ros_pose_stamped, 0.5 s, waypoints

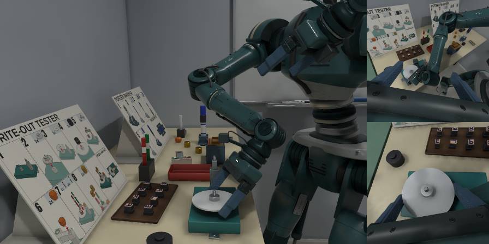R 432 48 53, 61 -18 -77, -28 -96 1, 110. L 321 133 370, 24 -76 -61, -97 -25 -6, 110. Base. Camera 804 661 402, -41 -89 -20, -90 43 -3
right_pose: {position: {x: 0.4316, y: 0.0478, z: 0.0533}, orientation: {x: 0.932, y: -0.131, z: 0.333, w: 0.052}}
right_gripper: {position: 0.1100}
left_pose: {position: {x: 0.3215, y: 0.1327, z: 0.3701}, orientation: {x: 0.701, y: -0.559, z: 0.367, w: 0.249}}
left_gripper: {position: 0.1100}
base: {forward: 0.0000, left: 0.0000, turn_left: 0.000}

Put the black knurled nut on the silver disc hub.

right_pose: {position: {x: 0.3947, y: 0.0541, z: 0.0845}, orientation: {x: 0.935, y: -0.136, z: 0.323, w: 0.052}}
right_gripper: {position: 0.0700}
left_pose: {position: {x: 0.3215, y: 0.1327, z: 0.3700}, orientation: {x: 0.701, y: -0.559, z: 0.367, w: 0.249}}
base: {forward: 0.0001, left: -0.0001, turn_left: 0.000}
